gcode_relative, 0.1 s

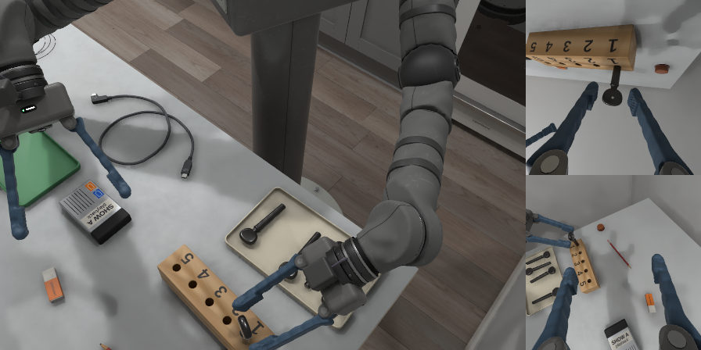R 343 -507 246, 75 1 -66, 3 -100 2, 124. L 548 -339 108, -8 -85 -53, 100 -7 -2, 52. Camera 760 -433 795, -52 26 -81, 44 90 1

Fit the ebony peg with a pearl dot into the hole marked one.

T2 G91 G1 X0.0 Y0.0 Z0.0 A0.0 B0.0 C0.0 S56.4
